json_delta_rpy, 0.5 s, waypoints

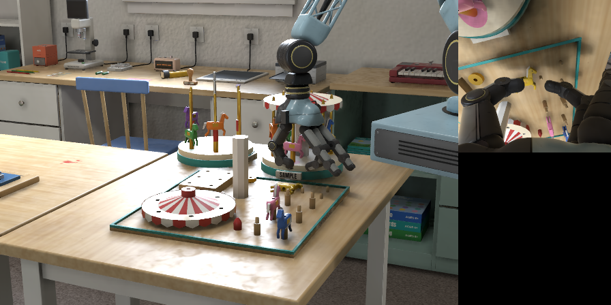R 487 79 64, -8 4 -100, -99 -13 8, 36, tips 0 -30 158, 30 125 157, 0 28 160, -30 122 160. Base. Camera -646 1410 575, 70 -67 -26, -70 -72 -1

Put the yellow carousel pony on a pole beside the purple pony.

{"arm": {"position": {"x": 3.0, "y": -3.2, "z": -49.7}, "rotation": {"roll": 0.0, "pitch": 0.0, "yaw": -4.0}, "thumb": {"thumb_x": 0.0, "thumb_y": -0.5, "thumb_z": -0.2}, "index": {"index_x": 0.0, "index_y": -0.3, "index_z": -0.2}, "middle": {"middle_x": 0.0, "middle_y": 0.4, "middle_z": 0.3}, "ring": {"ring_x": 0.0, "ring_y": 4.3, "ring_z": -4.3}}, "base": {"forward": -0.1, "left": 0.0, "turn_left": 0.0}}
